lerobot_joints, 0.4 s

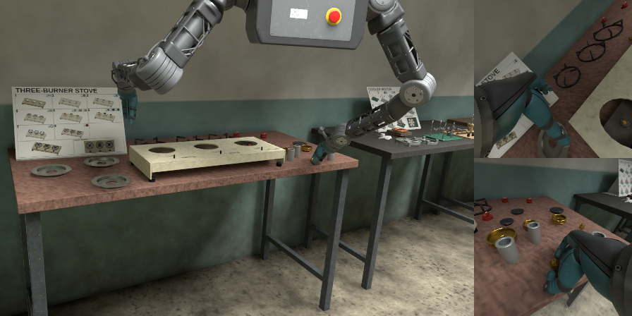R joints -15 37 -32 89 -23 -17 103, 383 -241 -3, 19 47 -86, 93 -38 0, 20, tips 17 22 106, 17 72 107, 6 43 73, -10 40 65. L joints -33 31 32 108 52 -54 -20, 350 527 178, 0 0 -100, -100 0 0, 96, tips 15 12 123, 21 -106 124, 4 -106 125, -13 -107 122. Torso joints 588. Base. Camera -1250 438 490, 94 -20 -27, -19 -98 6
{"right_j1.pos": -15.0, "right_j2.pos": 37.1, "right_j3.pos": -32.3, "right_j4.pos": 88.6, "right_j5.pos": -22.7, "right_j6.pos": -17.2, "right_j7.pos": 103.2, "right_grip.pos": 21, "right_thumb_x.pos": 16.7, "right_thumb_y.pos": 22.2, "right_thumb_z.pos": 106.2, "right_index_x.pos": 16.6, "right_index_y.pos": 72.0, "right_index_z.pos": 107.4, "right_middle_x.pos": 6.4, "right_middle_y.pos": 43.2, "right_middle_z.pos": 73.1, "right_ring_x.pos": -9.7, "right_ring_y.pos": 40.4, "right_ring_z.pos": 65.4, "left_j1.pos": -33.2, "left_j2.pos": 30.5, "left_j3.pos": 31.7, "left_j4.pos": 107.9, "left_j5.pos": 52.5, "left_j6.pos": -54.2, "left_j7.pos": -19.9, "left_grip.pos": 100, "left_thumb_x.pos": 15.1, "left_thumb_y.pos": 12.0, "left_thumb_z.pos": 123.1, "left_index_x.pos": 21.1, "left_index_y.pos": -105.7, "left_index_z.pos": 124.2, "left_middle_x.pos": 4.0, "left_middle_y.pos": -106.2, "left_middle_z.pos": 125.3, "left_ring_x.pos": -12.5, "left_ring_y.pos": -106.9, "left_ring_z.pos": 121.5, "t1.pos": 587.7, "forward.pos": 0.0, "left.pos": 0.0, "turn_left.pos": 0.0}

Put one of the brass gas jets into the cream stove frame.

{"right_j1.pos": -13.5, "right_j2.pos": 44.1, "right_j3.pos": -37.0, "right_j4.pos": 98.1, "right_j5.pos": -17.8, "right_j6.pos": -30.7, "right_j7.pos": 100.3, "right_grip.pos": 14, "right_thumb_x.pos": 16.6, "right_thumb_y.pos": 25.6, "right_thumb_z.pos": 106.5, "right_index_x.pos": 16.9, "right_index_y.pos": 68.5, "right_index_z.pos": 107.6, "right_middle_x.pos": 6.4, "right_middle_y.pos": 43.3, "right_middle_z.pos": 74.4, "right_ring_x.pos": -9.8, "right_ring_y.pos": 40.5, "right_ring_z.pos": 66.4, "left_j1.pos": -33.3, "left_j2.pos": 30.5, "left_j3.pos": 31.8, "left_j4.pos": 108.0, "left_j5.pos": 52.5, "left_j6.pos": -54.3, "left_j7.pos": -19.8, "left_grip.pos": 100, "left_thumb_x.pos": 15.1, "left_thumb_y.pos": 12.0, "left_thumb_z.pos": 123.1, "left_index_x.pos": 21.1, "left_index_y.pos": -105.7, "left_index_z.pos": 124.2, "left_middle_x.pos": 4.0, "left_middle_y.pos": -106.2, "left_middle_z.pos": 125.3, "left_ring_x.pos": -12.5, "left_ring_y.pos": -106.9, "left_ring_z.pos": 121.5, "t1.pos": 587.0, "forward.pos": 0.0, "left.pos": 0.0, "turn_left.pos": 0.0}
